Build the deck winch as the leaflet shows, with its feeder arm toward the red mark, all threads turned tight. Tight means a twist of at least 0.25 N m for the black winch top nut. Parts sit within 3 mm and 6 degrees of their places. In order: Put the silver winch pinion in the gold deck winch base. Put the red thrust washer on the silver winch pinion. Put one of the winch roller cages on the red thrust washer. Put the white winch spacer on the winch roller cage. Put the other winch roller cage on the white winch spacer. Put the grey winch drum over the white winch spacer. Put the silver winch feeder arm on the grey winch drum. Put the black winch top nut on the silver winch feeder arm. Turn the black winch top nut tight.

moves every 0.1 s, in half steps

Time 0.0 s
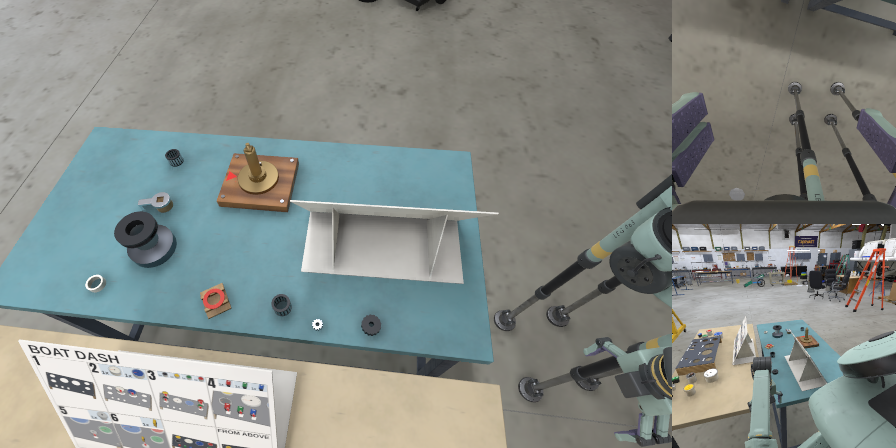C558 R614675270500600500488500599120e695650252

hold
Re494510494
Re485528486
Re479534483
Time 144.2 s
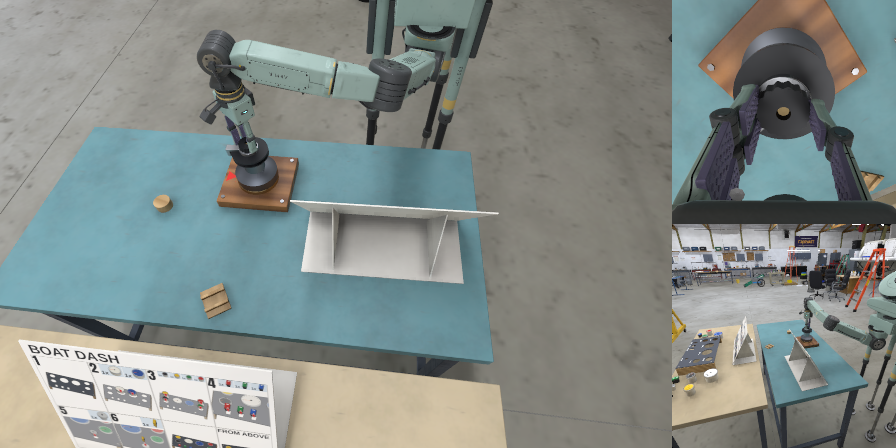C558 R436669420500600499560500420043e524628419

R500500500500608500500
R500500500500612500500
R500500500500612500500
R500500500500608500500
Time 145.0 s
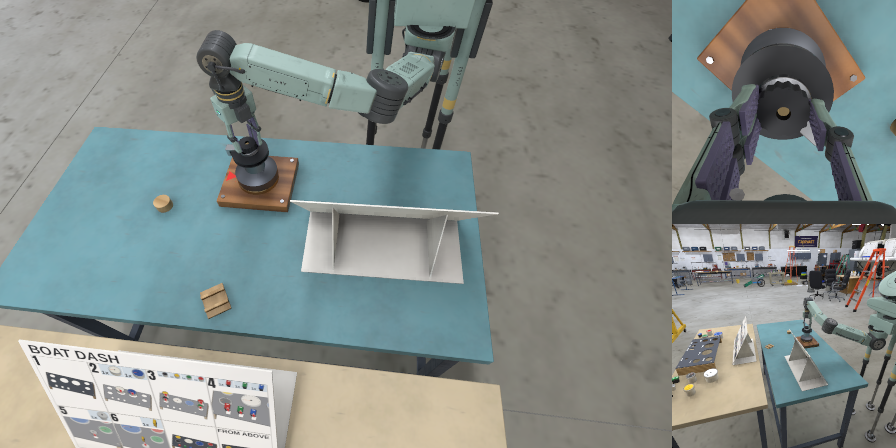C558 R436669421500600500419500441043e522634417

R502500499500610500500e500498500
R502500499500610500500
R502500499500612500500
R502500499500610500500
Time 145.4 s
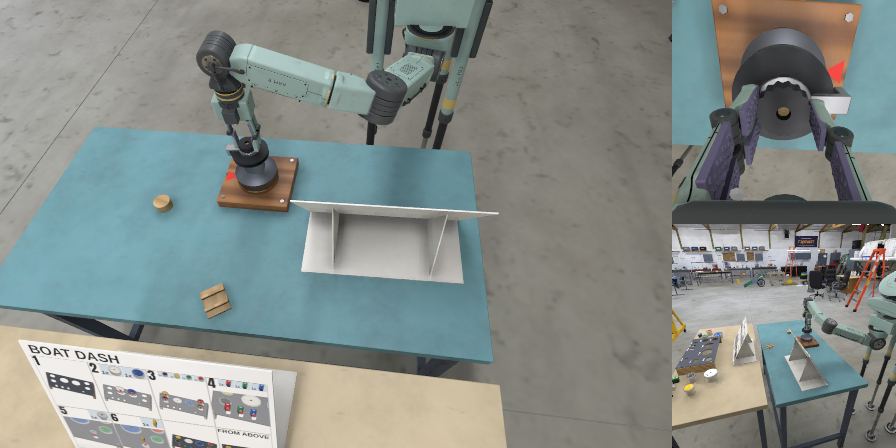C558 R436669421500600501401500517043e522635417

R501500497500610500500e498500501
R501500497500612500500e505486504
R501500497499610503500
R501500497501612502500
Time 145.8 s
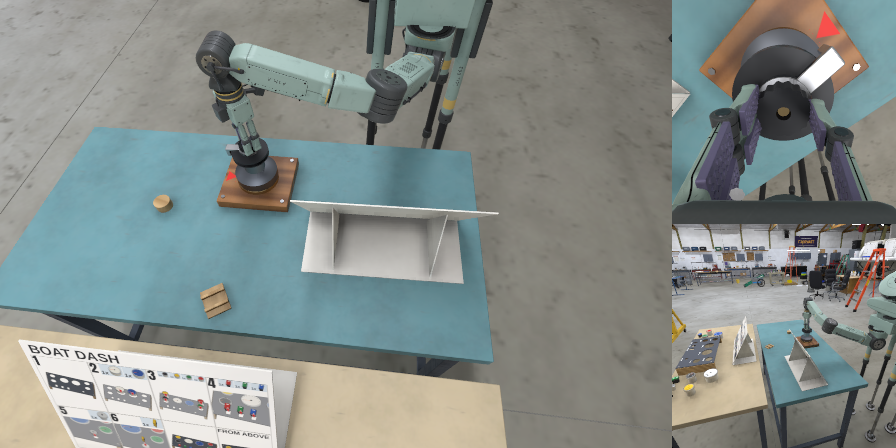C558 R436669421500600500444500583043e522634418

R501500497500602500510
R499500498500566500500
R499500498501526502500
hold
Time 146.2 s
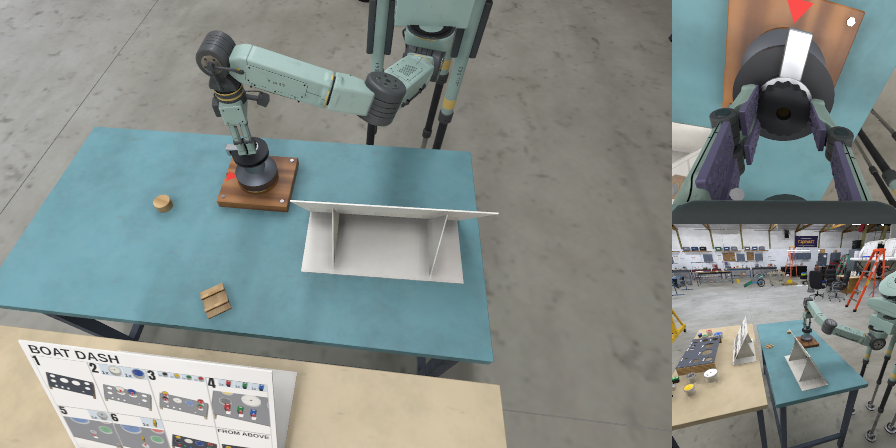C558 R436669421501600500490500599043e521635417

hold
hold
hold
hold
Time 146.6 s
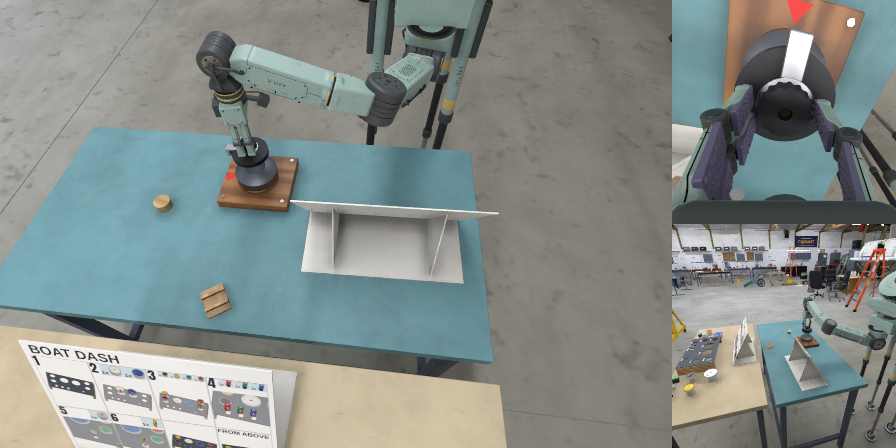C558 R436669420500600501490499599053e522635417

R500500500500492500500
R500500500500456500500
R500500500500416500500
R500500500500394500500
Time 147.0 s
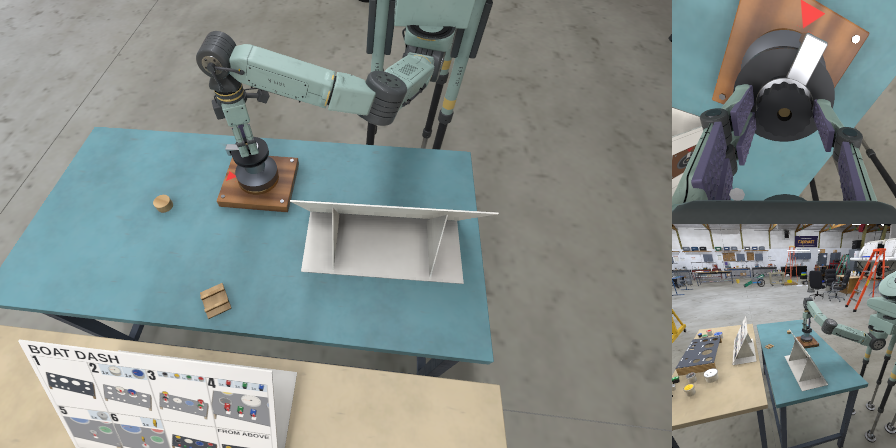C558 R436669420500600501460499592053e522635417

R500500500500390500500
R500500500500390500500
R500498500500390500500
R500500500500392500500
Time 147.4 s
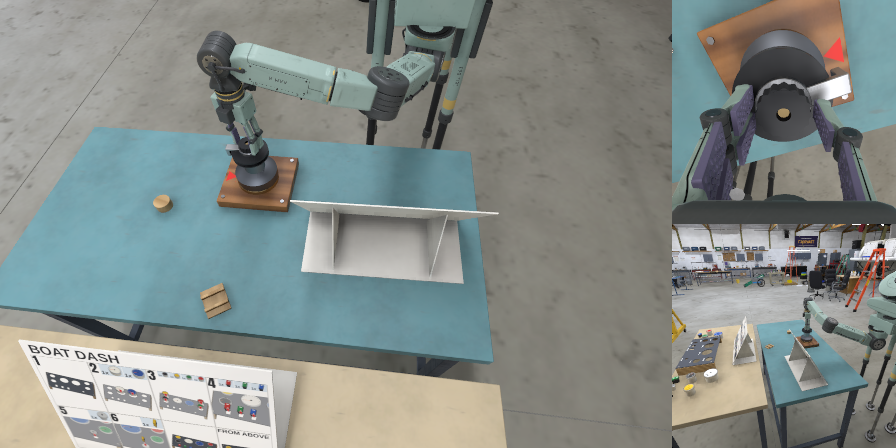C558 R436669420500600500406500535053e523632418

R500500500500390500500
R500500500500388500500
R500500500502390499500
R500500500500392500500
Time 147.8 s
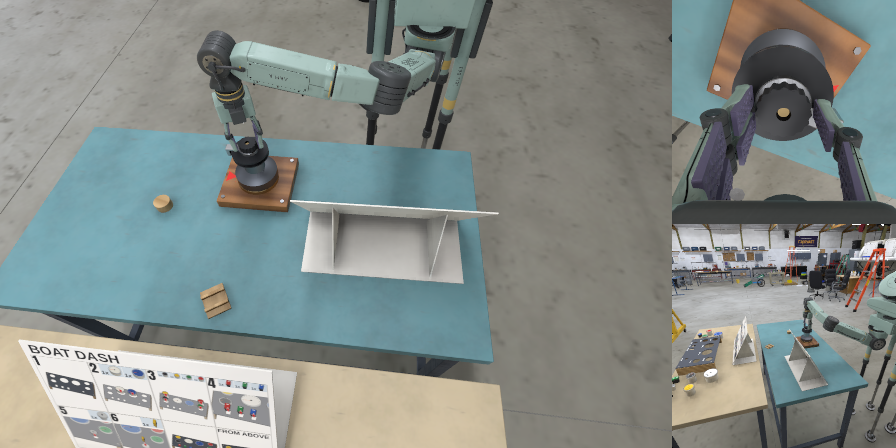C558 R436669420500600500410500457053e524629419

R500500500500392500500
R500498500500392500500
R500498500501388502500e508474509
R500500500500390500500
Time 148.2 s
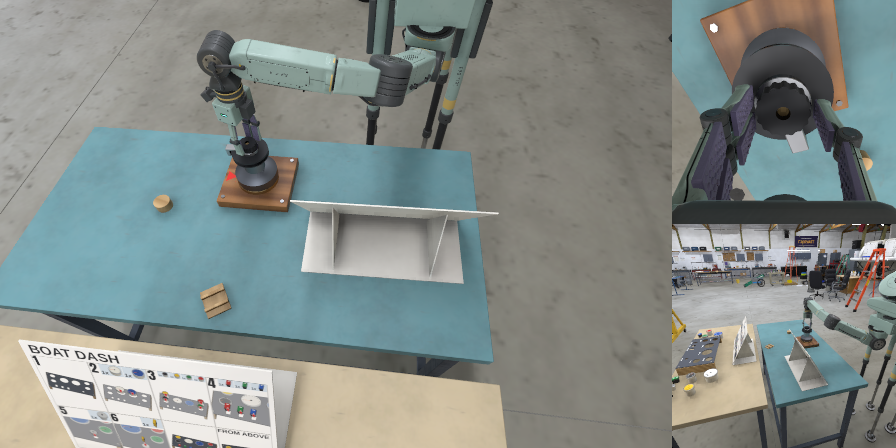C558 R436669420500600500468500405053e525624420

R502500499500392500500e502498499
R500500500500390500500
R500500500500390500500e498498501
R500500500500390500500e497504499
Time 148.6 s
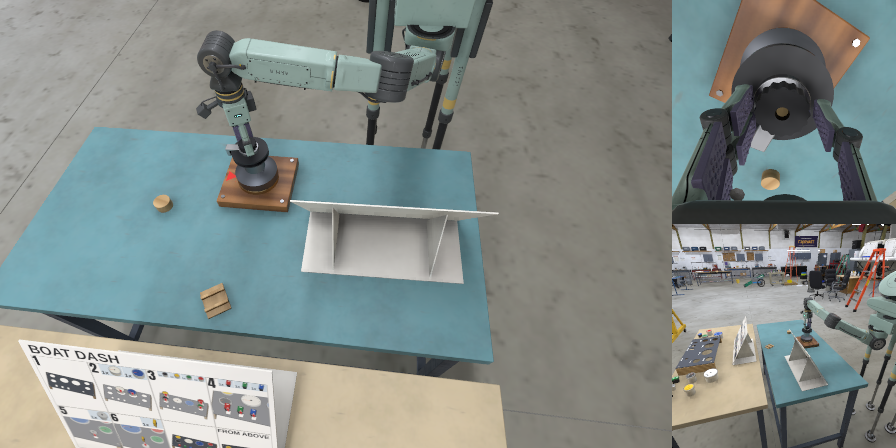C558 R436669420500600500545500411053e525623421

R498500501500390500500
R500500500500390500500e501496502
R500500500500390500500e499504498
R501500502500388500500
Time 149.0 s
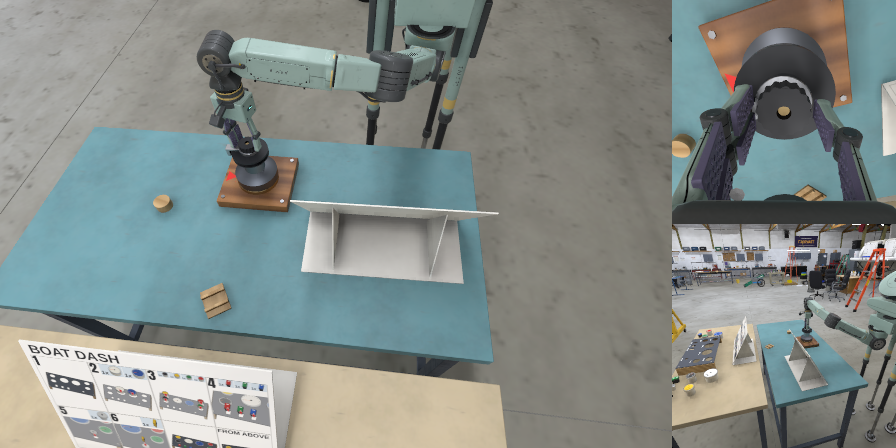C558 R436669420500600499596500471053e525623421

R500500500500398500500
R500498500500436500500
hold
hold
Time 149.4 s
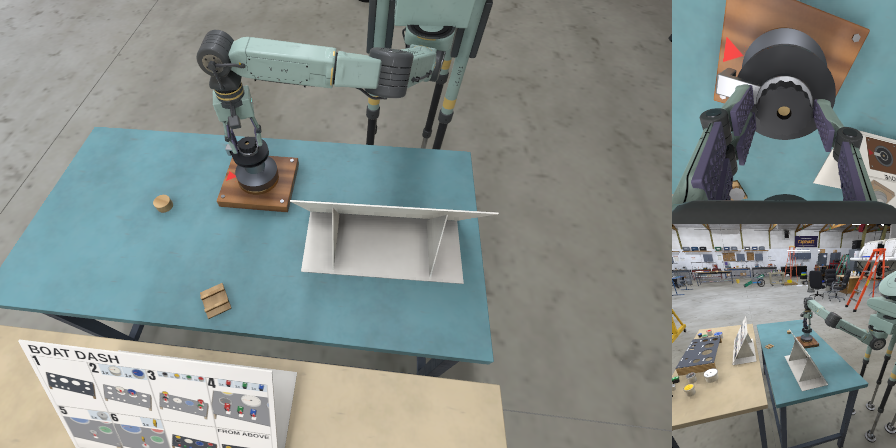C558 R436669420500600500598500519053e525622422

R500502500500500500486
hold
hold
hold
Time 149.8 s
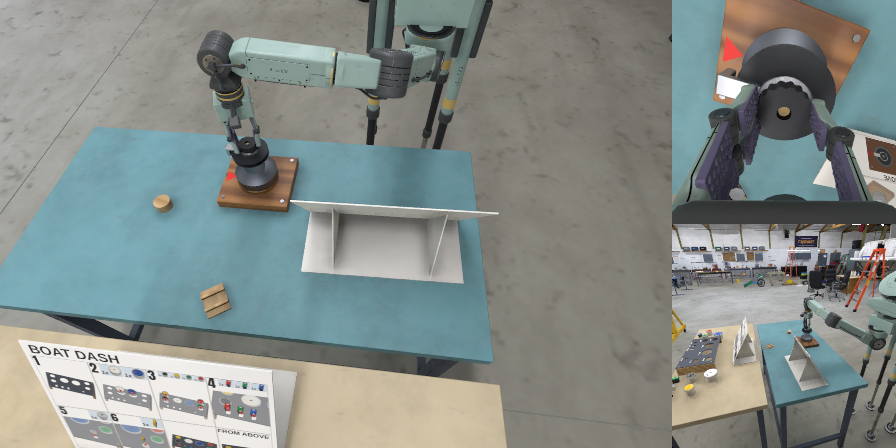C558 R436669420500600500598500519044e525622422

hold
hold
R500500500500500500493
R500500500500500500504
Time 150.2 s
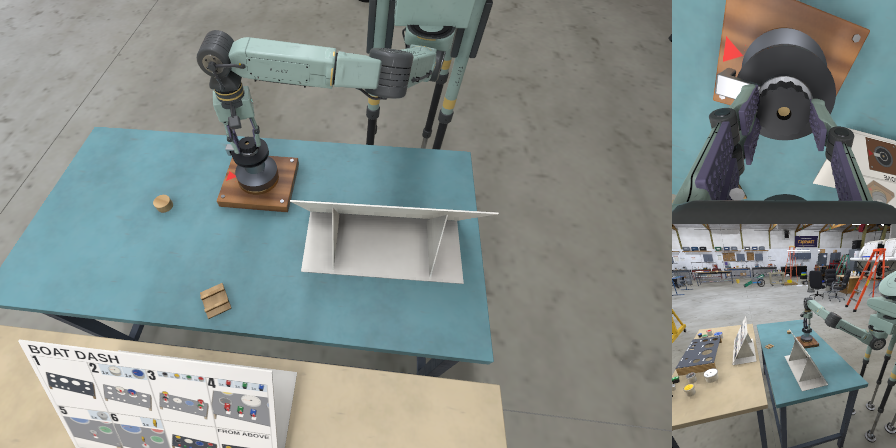C558 R436669420500600500598500519043e525622422

hold
hold
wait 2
R500500500500544500500
R500500500500588500500
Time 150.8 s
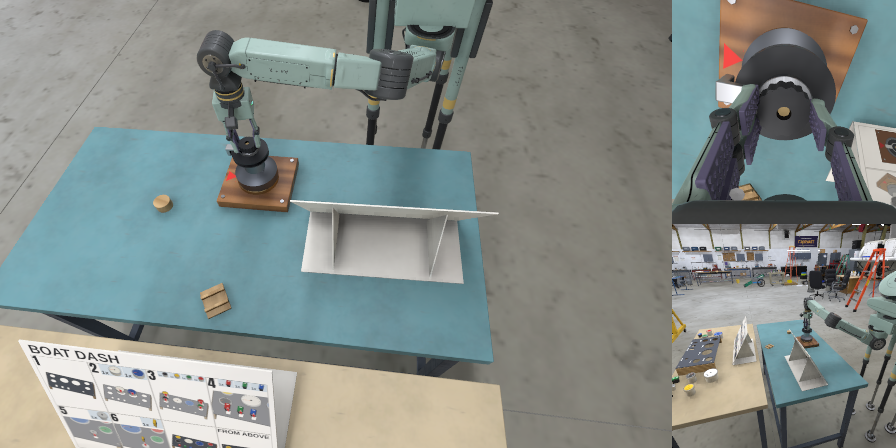C558 R436669420500600499600500498043e525622421

R500500500500606500500
R500500500500606500500
R500500500500608500500
R500500500500610500500
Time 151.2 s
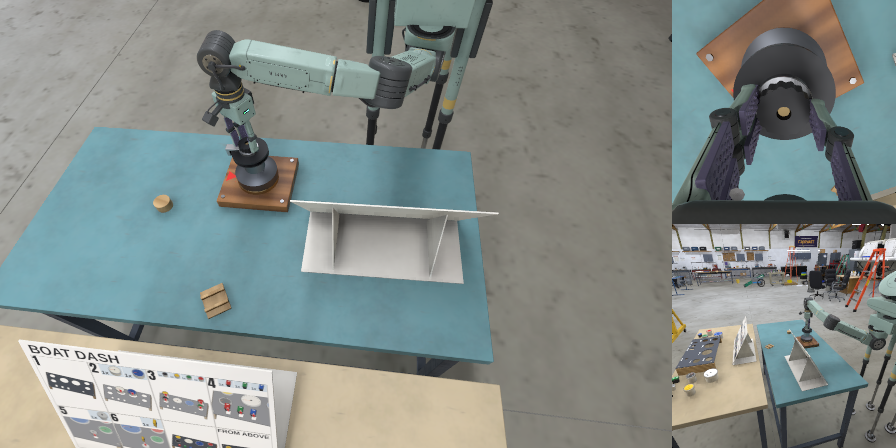C558 R436669420500600499570500429043e524626420

R500500500500608500500
R500500500500608500500
R500500500500606500500
R502500499500608500500
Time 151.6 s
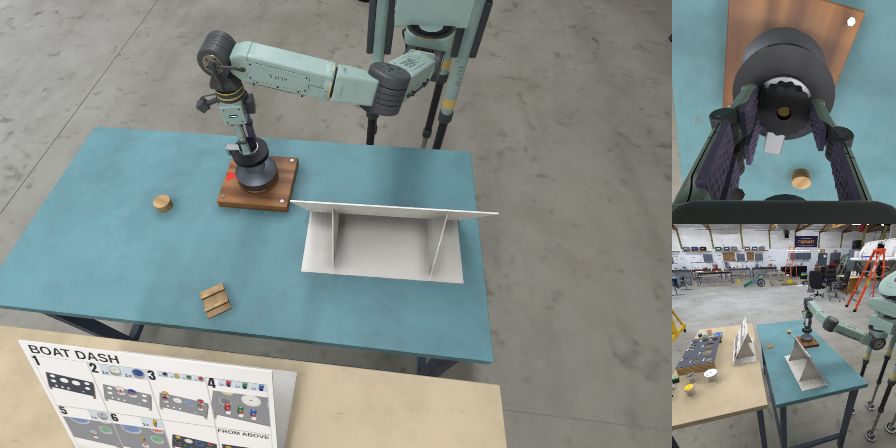C558 R436669420500600500501500400043e524629419

R502500499500608500500
R502500499500610500500
R502500499500608500500
R502500499500608500500
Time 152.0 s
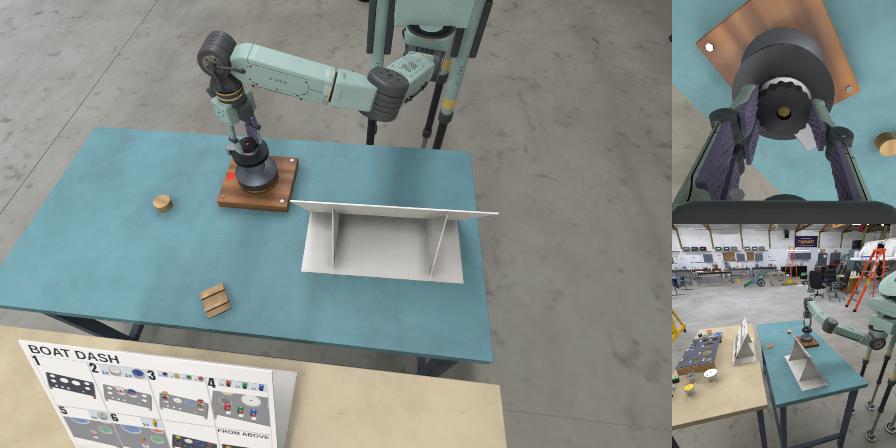C558 R436669421500600500430500429043e523633418

R502500499500608500500
R502500499500608500500
R501500497500608500500e501496502
R501500497500606500500
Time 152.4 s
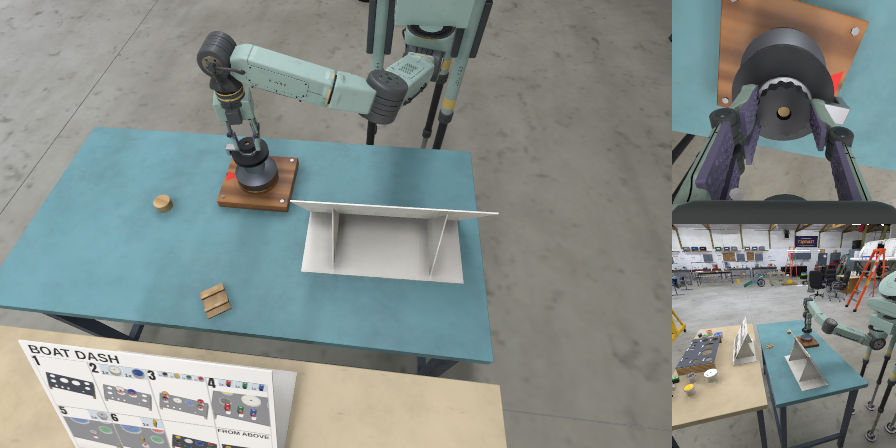C558 R436669421500600501400500499043e522634417

R501500497498608501500
R501500497498604501500
R499500498500582500500
R499500498500558500500
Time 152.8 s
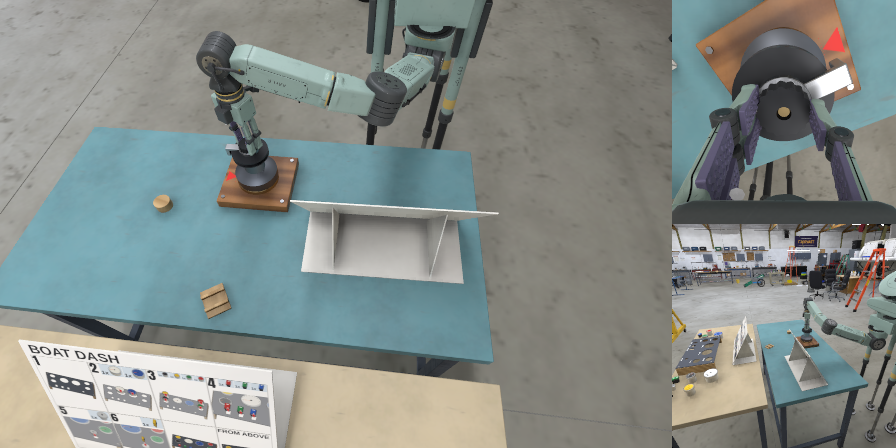C558 R436669421501600501420500560043e522635417

R499500498500544500500
R499500498498538501500e503494501
R499500498498524501500
hold
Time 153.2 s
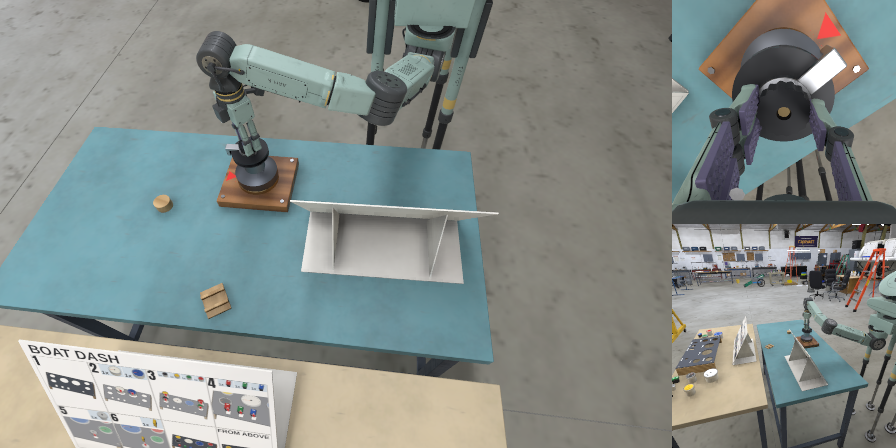C558 R436669421500600500435500576043e522635417

R499500498500502500500
hold
hold
R499500498500508500500
R499500498500516500500
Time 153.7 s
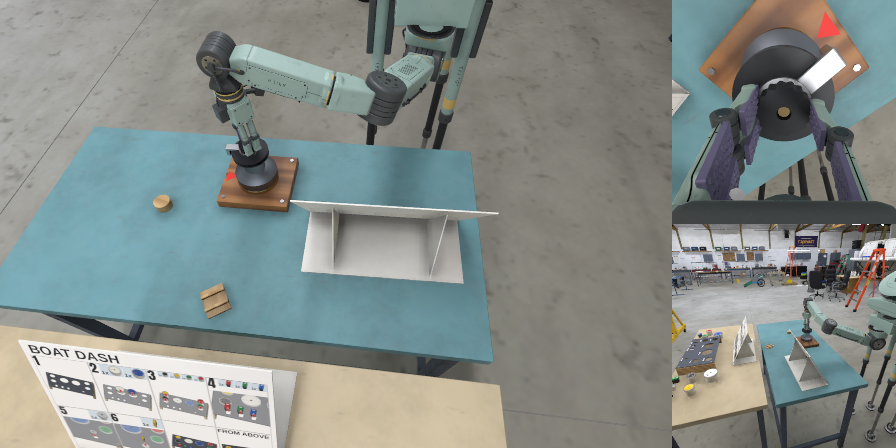C558 R436669421501600501437500578043e522635417

R499500498501522502500
R499500498499522503500
hold
R499500498500506500500
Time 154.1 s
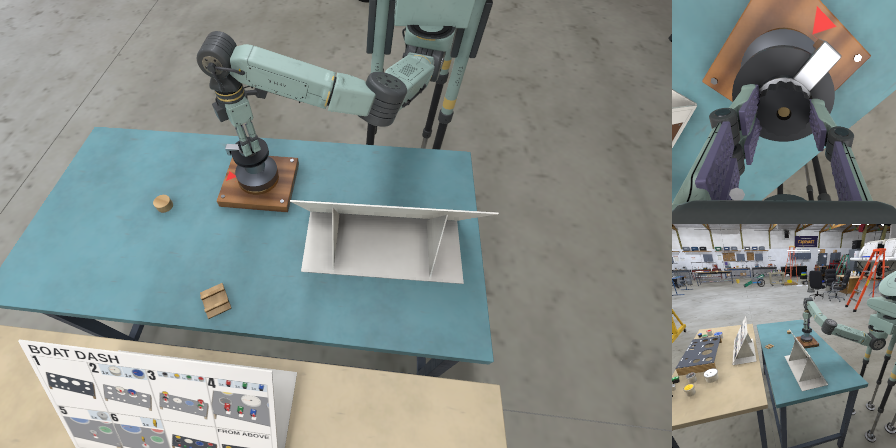C558 R436669421500600500447500585043e522635417

hold
hold
R500500500500510500500
R500500500500520500500
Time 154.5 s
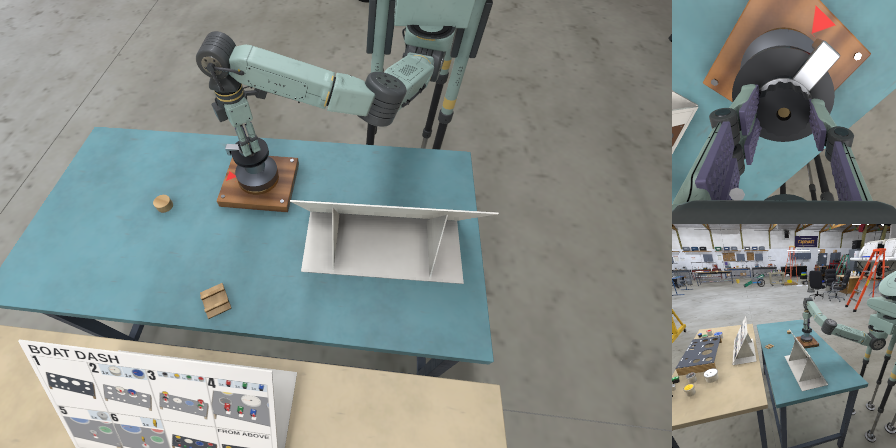C558 R436669420501600501450500587043e521635417

R502500499500526500500
R502500499500526500500
R502500499500518500500
hold
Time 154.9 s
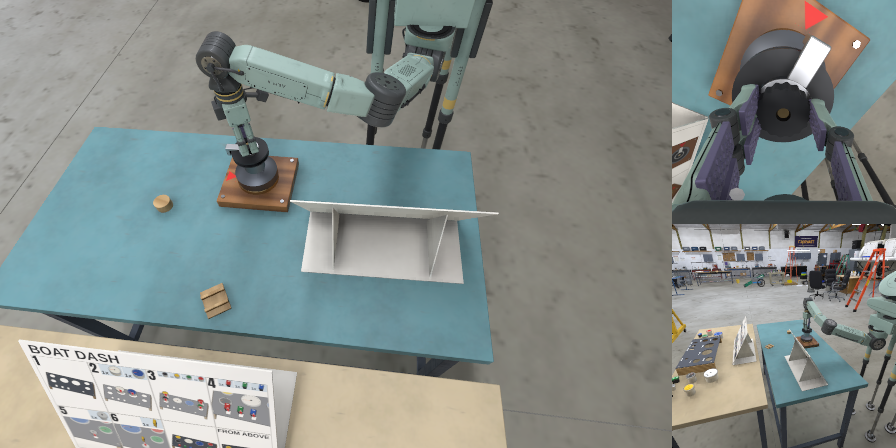C558 R436669421500600501463499593043e521636417

hold
R500500500500500500500
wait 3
R500500500500500500512
hold
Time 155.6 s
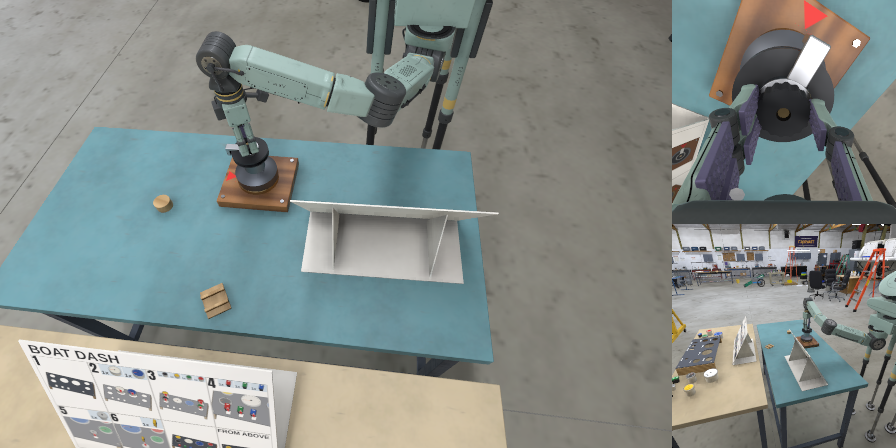C558 R436669420500600501464499593045e521636417

hold
R500500500
R500498500
R501482502
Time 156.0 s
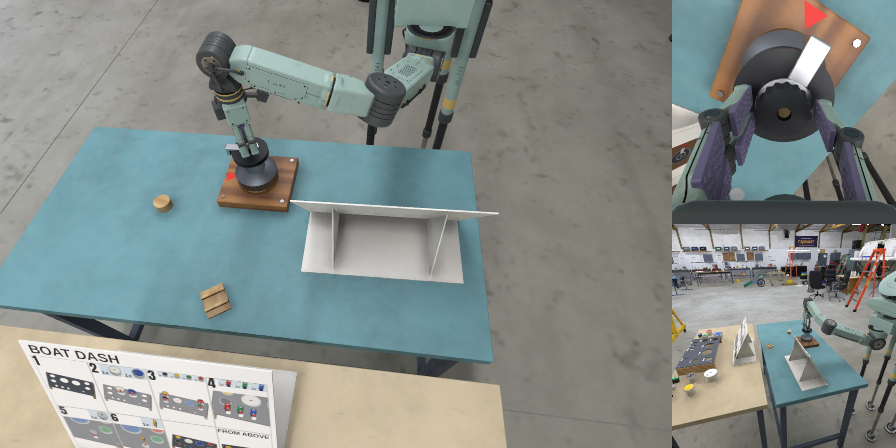C558 R436669420500600501464499593055e521636417

R502460503500502500520
R504446527
R504442553
R507446568
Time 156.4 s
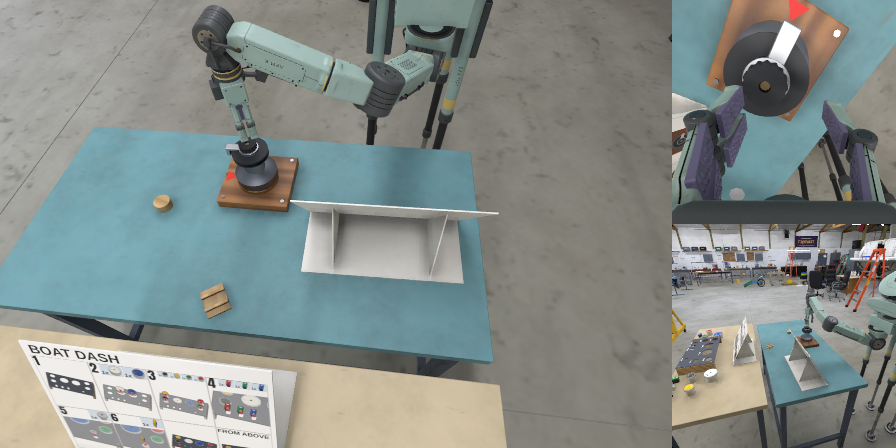C558 R436658428500600501465499594073e520631420

R508452565
R506466552
R503478537
R502490518
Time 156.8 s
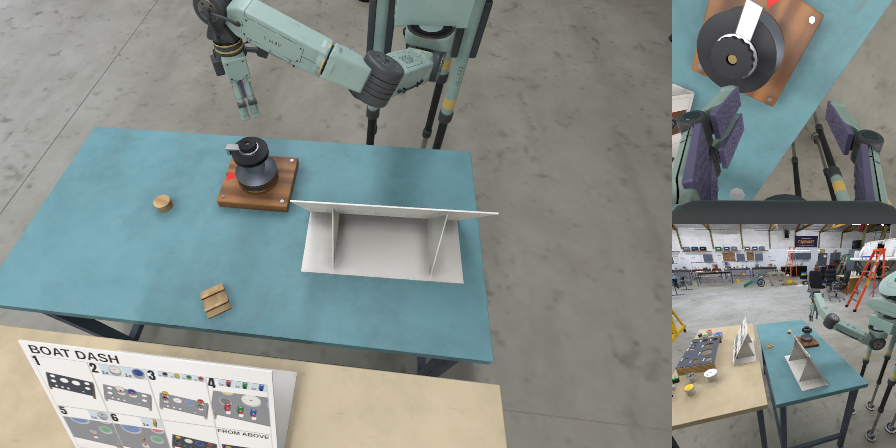C558 R438651438500600500465500594075e519626422

hold
hold
hold
hold
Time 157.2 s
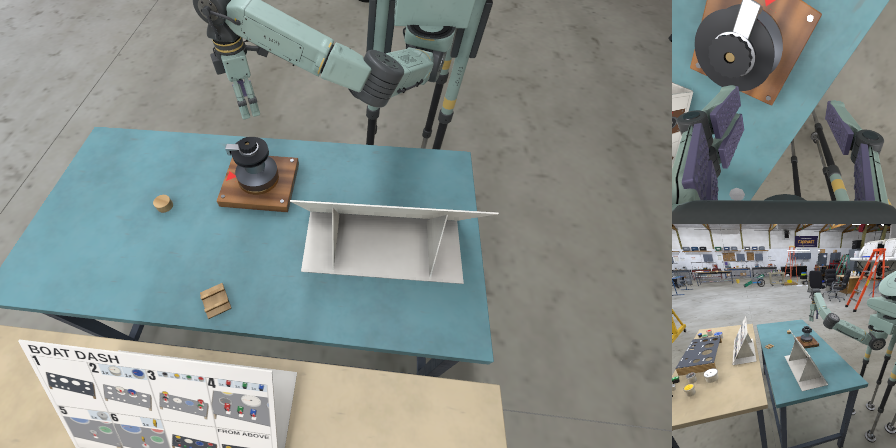C558 R438651438500600501465499594075e519626423

hold
hold
hold
hold
